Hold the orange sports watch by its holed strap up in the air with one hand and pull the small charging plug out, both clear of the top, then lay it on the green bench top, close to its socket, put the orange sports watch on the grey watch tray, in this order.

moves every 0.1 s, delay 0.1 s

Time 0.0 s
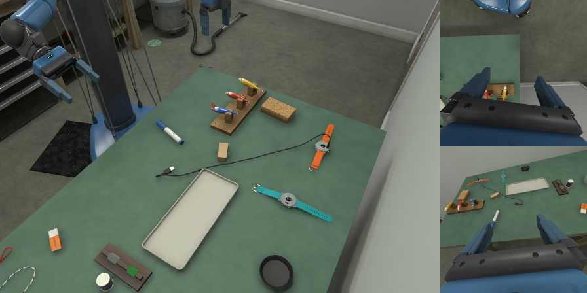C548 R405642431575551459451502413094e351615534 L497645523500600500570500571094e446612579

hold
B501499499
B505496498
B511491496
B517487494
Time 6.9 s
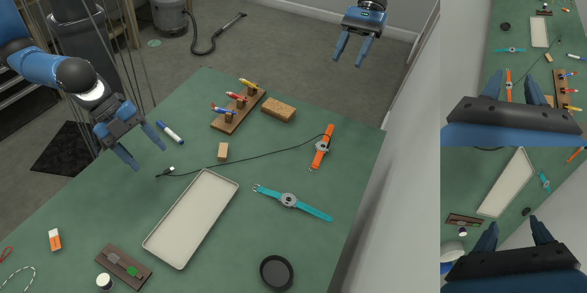C548 R462644370556577470578462549062e367615438 L583617429463572441419507559048e526578482

R534500519473461517496 L515487512499489507500
R534500518474461517500 L507493506499495503500
R534500518474462517497 L502498501499499501497
R534500519474461516500 L500500500500500500497
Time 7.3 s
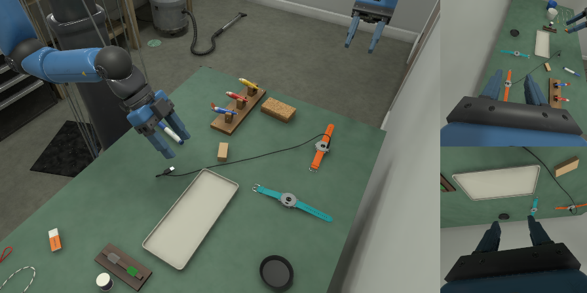C548 R479644380552580470531515594056e379615432 L589612433465567434412500547048e531572487

R534500519473461516496
R534499519473461516500
R534499519473460516496 L499500500500500500497
R534499519473460516500
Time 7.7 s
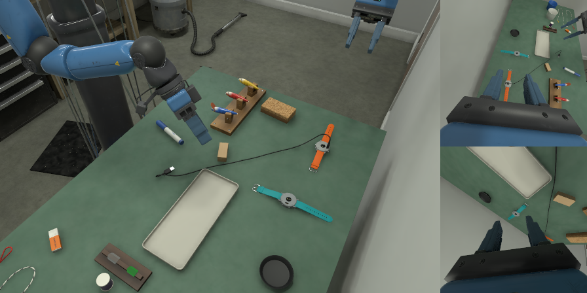C548 R495644388551580468467552578048e390613430 L589612433465567434412500547045e531572487

R534499519473461515496
R534499519473461515500
R534499519472461515497
R535499519472461515500
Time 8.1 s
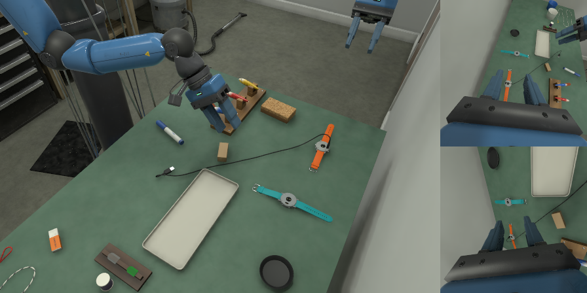C548 R508644395551579466425561527040e399610430 L589612433465567434412500547045e531573487

R535499519471461515496
R535498518471462514500
R534499518471462513497
R533499518472464513500
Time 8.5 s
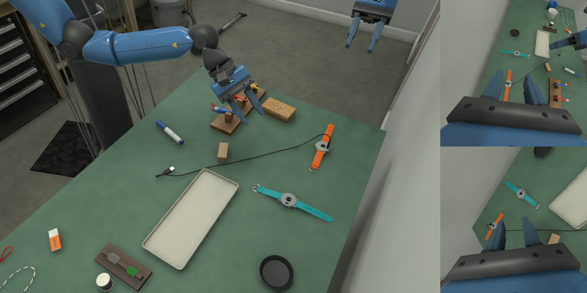C548 R524644403555575463419538456033e411605432 L589612433465567434412500547045e531573487

R530499517474467512500
R523498513480475509500
R514499508487484506500
R506499503494492502500
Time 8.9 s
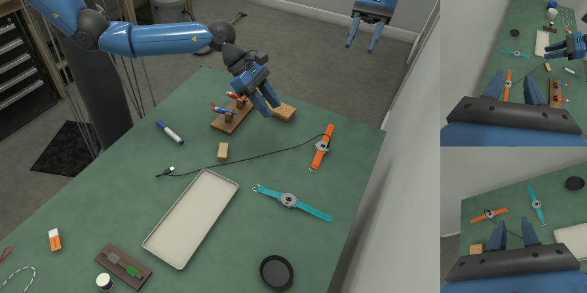C548 R536643410559571462444503417034e420599435 L589612433465567434412500547045e531573487

R501499501
R499500500
R500500500500500500500
R500500500
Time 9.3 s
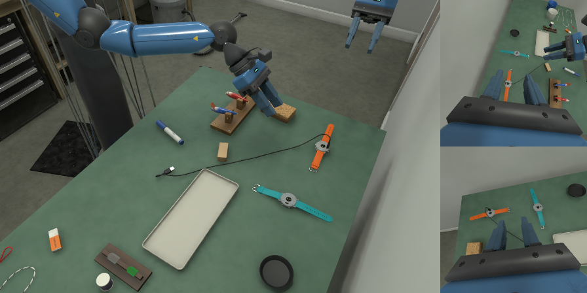C548 R537643410560571463447500415034e421598435 L589612433465567434412500547045e531572487

hold
hold
L500502500
R499499500e500505500 L499504500e500504500
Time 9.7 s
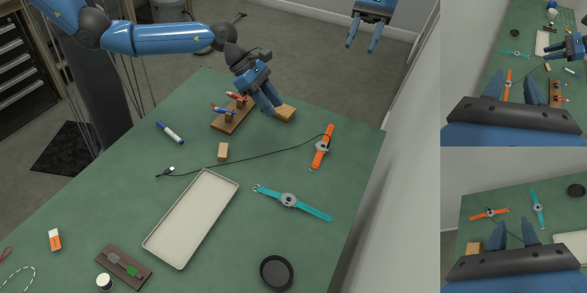C548 R537643410560571463448500415034e422598435 L589612433465567434412500547045e531572487

Re500508500 L499505500e500508500
Re500509500 L500507500e500509500
Re500509500 L500508500e500509500
Re501510500 L500510500e500510500
